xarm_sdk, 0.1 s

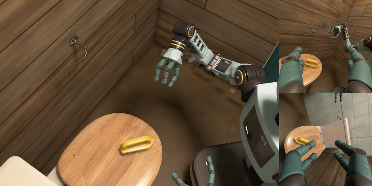R 402 -291 369, 49 73 -49, 51 21 83, 45, tips 19 -30 131, 19 31 131, -19 31 131, -19 -31 131. L 386 80 368, 18 -98 -7, -96 -19 22, 112, tips 19 66 131, 19 -66 131, -19 -66 131, -19 66 131. Camera 709 449 1539, -15 -51 -85, -98 19 6
right.set_servo_cartesian([402.3, -290.5, 368.5, 120.3, -15.5, 137.2])
right.set_gripper_position(343)
right.move_thumb(18.6, -30.2, 130.6)
right.move_index(18.6, 31.1, 130.8)
right.move_middle(-18.6, 31.1, 130.8)
right.move_ring(-18.6, -31.0, 130.8)
left.set_servo_cartesian([385.8, 80.2, 367.6, 108.4, -76.7, -7.5])
left.set_gripper_position(850)
left.move_thumb(18.6, 66.1, 131.0)
left.move_index(18.6, -66.2, 131.0)
left.move_middle(-18.6, -66.2, 131.0)
left.move_ring(-18.6, 66.2, 131.0)

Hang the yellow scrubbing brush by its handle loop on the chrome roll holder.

right.set_servo_cartesian([415.9, -268.6, 323.5, 128.6, -1.8, 145.5])
right.set_gripper_position(347)
right.move_thumb(18.6, -32.2, 130.6)
right.move_index(18.6, 32.0, 130.8)
right.move_middle(-18.6, 32.0, 130.8)
right.move_ring(-18.6, -32.0, 130.8)
left.set_servo_cartesian([385.8, 80.2, 367.6, 108.1, -76.8, -7.3])
